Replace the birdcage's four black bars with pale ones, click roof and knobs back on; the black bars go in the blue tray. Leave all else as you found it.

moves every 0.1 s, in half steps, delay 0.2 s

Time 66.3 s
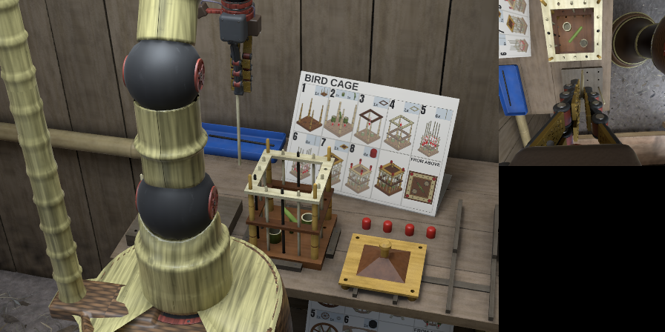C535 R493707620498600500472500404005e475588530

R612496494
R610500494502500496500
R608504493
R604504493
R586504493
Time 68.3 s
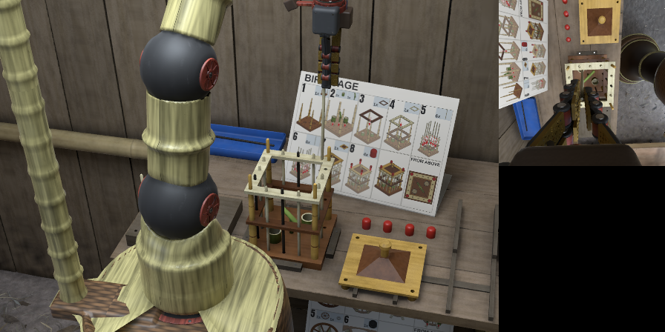C535 R538705618499600500472500404005e491592535

R507528508
R506522505501500498500
R502518501
R499516497
R497516496
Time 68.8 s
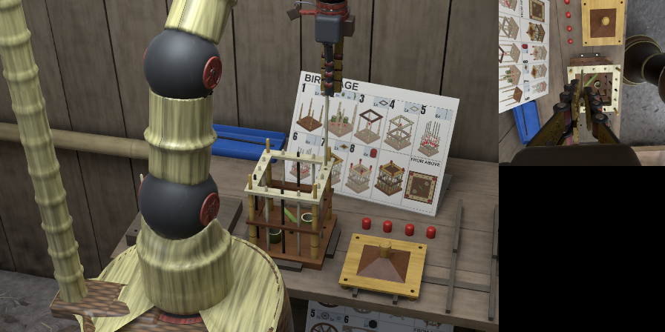C535 R540712620500600500472500404005e493594538

R497514496
R499508497
hold
hold
hold
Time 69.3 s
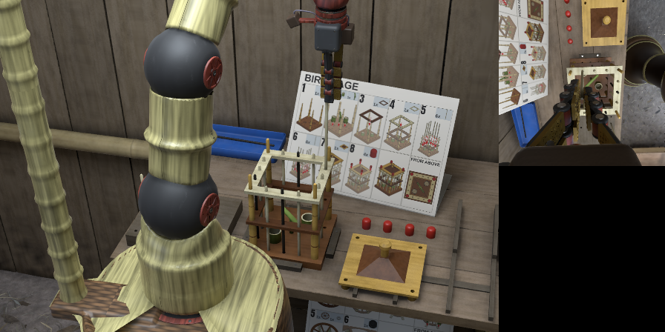C535 R540716620501600500472500404005e493595540

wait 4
R497516496
R497540496
R497566496
R499578497
R499586497
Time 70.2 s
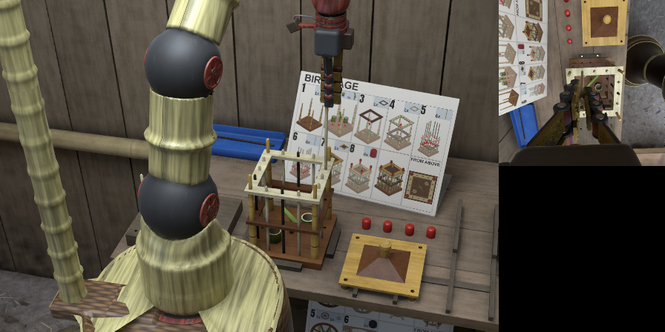C535 R540720620501600500472500404005e494596542

R499584497
R498584495
R500582496
R500580496
R499572497
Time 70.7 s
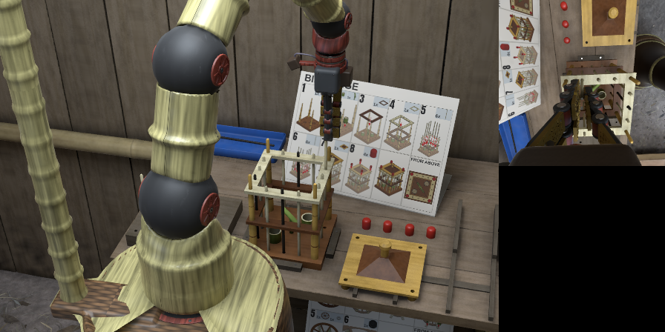C535 R540743620500600500472500404005e500605551

R497556496
R496536498500500500512
R497516496
R497504496
R499498497
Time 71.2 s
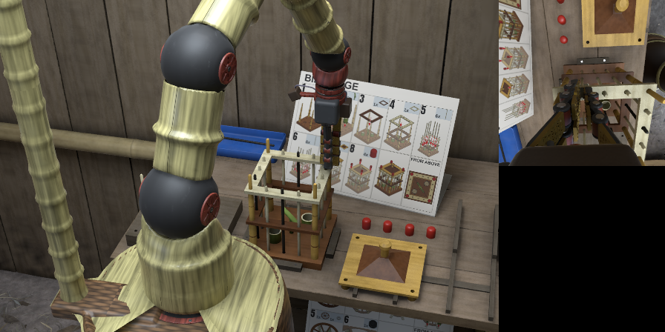C535 R540761620500600500472500404005e504613558

hold
hold
Re504498511
hold
hold
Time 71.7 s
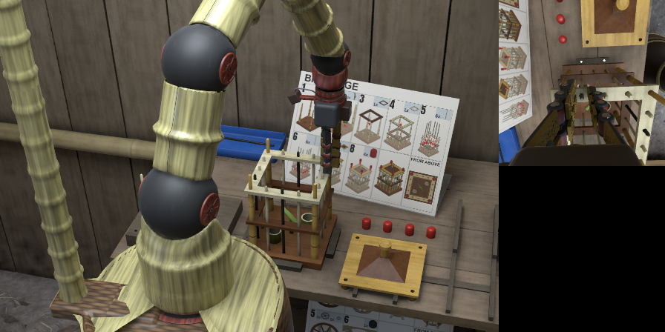C535 R540762620500600500472500404018e505614559

hold
R499480497
R498462499
R490442506
R480434513
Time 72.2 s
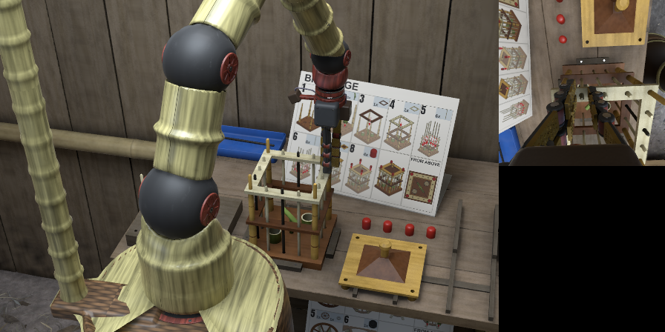C535 R540761620500600500472500404018e504613558

R466448528
R452472543
R445508549
R449530546
R461536534
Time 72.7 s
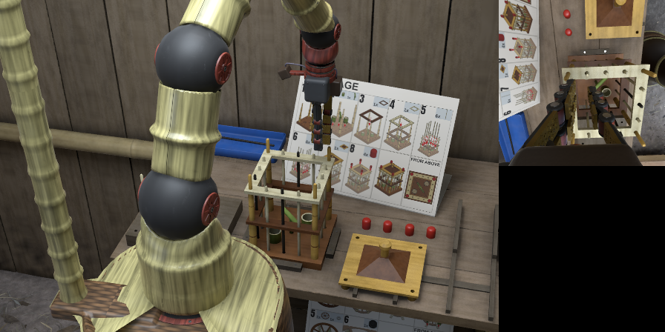C535 R534748626501600500472500404018e498608556

R475526519
R488512505
R496500498
hold
hold
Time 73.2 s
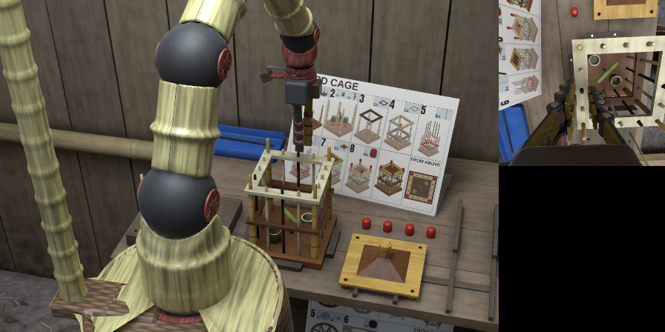C535 R525756634501600499472499404018e496613564

hold
hold
hold
R501496498
hold
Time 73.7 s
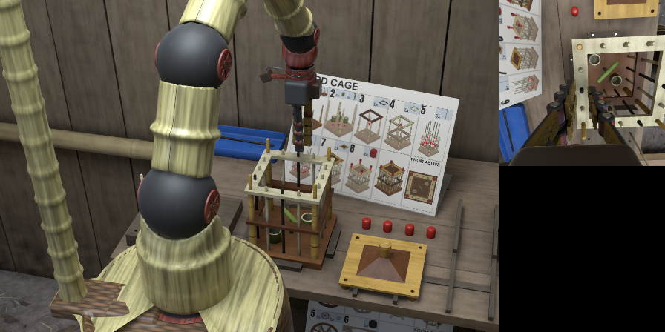C535 R525756634500600500472500404018e496613564

R501498498
hold
hold
R499508497
R499522497
R499528497
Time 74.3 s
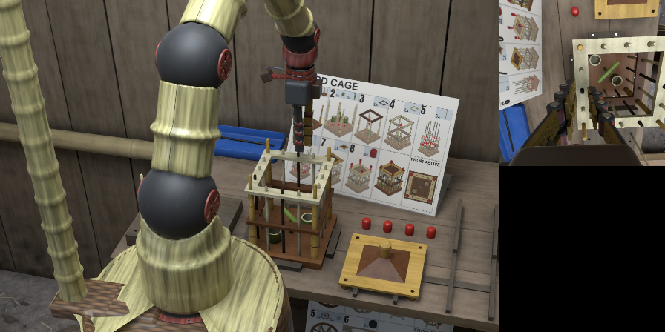C535 R525756634500600500472500404018e496613564

R501524498
R501512498
hold
hold
R499496497502500501482
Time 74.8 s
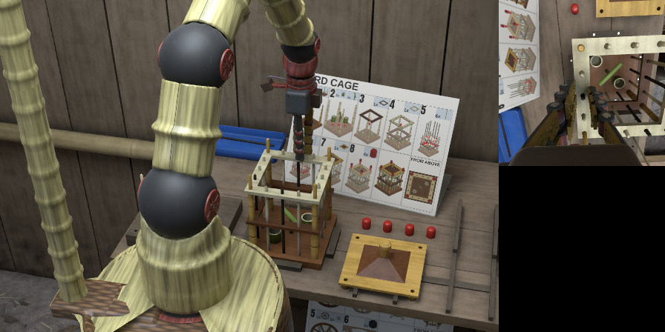C535 R525762635500600500472500404018e497617567

hold
R499498497500500500500
hold
hold
hold
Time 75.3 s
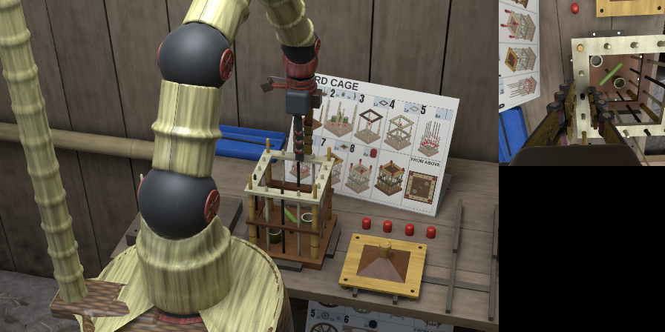C535 R525762634500600500472500404017e497616566

hold
hold
hold
hold
R501494498
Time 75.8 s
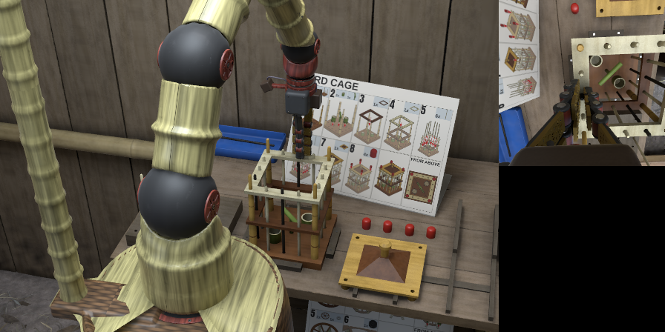C535 R525762634500600500472500404006e497617567

R501480498
R501462498
R499436497
R499416497
R501398498
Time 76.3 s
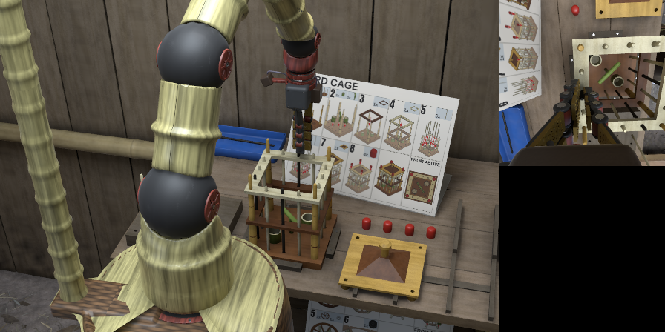C535 R525757634500600500472500404005e496614565

R499392497
R500390500
R500390500
R500388500
R501392498
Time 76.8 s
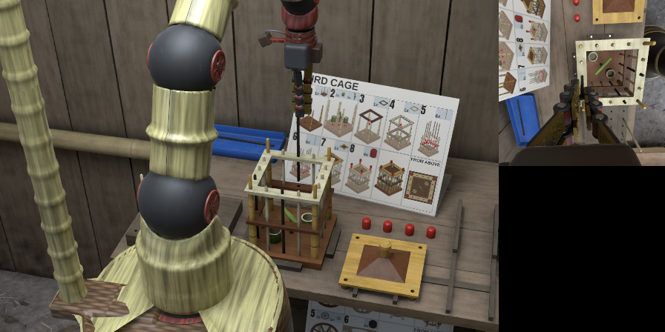C535 R525730634500600501472501404005e492603554

R501410498
R498428499
R489444508500500496500
R478448523503502490500
R465458545504502487500
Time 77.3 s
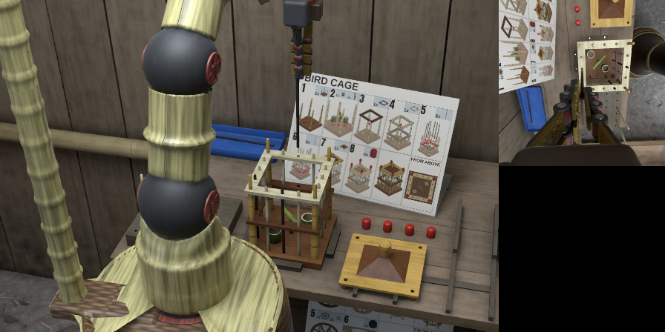C535 R524706634501600500472501404005e488595545

R455472565507504486500
R450488580509504482500
R448500588510504480500
R445510589510504480500
R446516587509504482500
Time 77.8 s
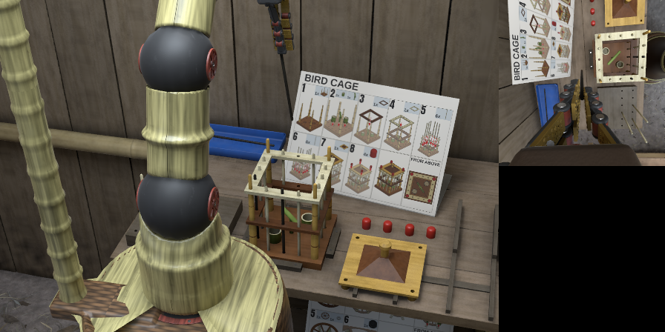C535 R514699651515599505469509405005e482596549

R449522586509504482500
R449528586511502481500
R452536584511502481500
R453544577509504482500
R458558568509504482500
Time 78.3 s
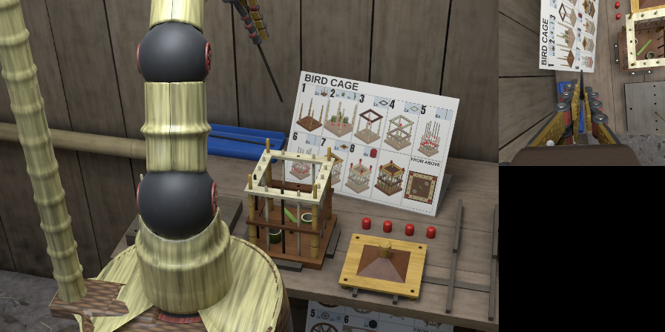C535 R499705676532594511469521407005e473606566

R463570558509502482500
R466582543510502485500
R467588535510502485500
R470594530508502484500
R468596529508502484500
